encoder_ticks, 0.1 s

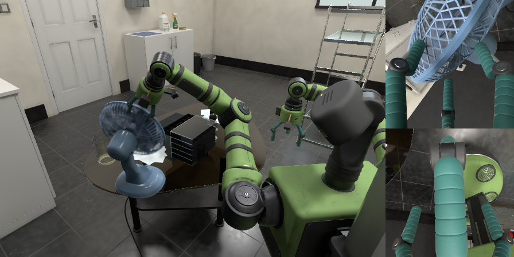R joints 108 28 -87 91 -74 101 -115, 475 -98 216, 0 0 -100, 0 -100 0, 102. L joints 107 -13 57 93 92 98 -126, 460 486 379, 40 41 -82, -55 -61 -57, 69. Torso joints 389. Camera -348 376 750, 87 -9 -48, -10 -99 0
3272,2370,1063,3085,1205,3200,739,102,3267,1904,2693,3102,3099,3166,619,69,389

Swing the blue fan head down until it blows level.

3271,2366,1063,3080,1205,3201,738,102,3244,1897,2684,3085,3083,3152,714,67,388
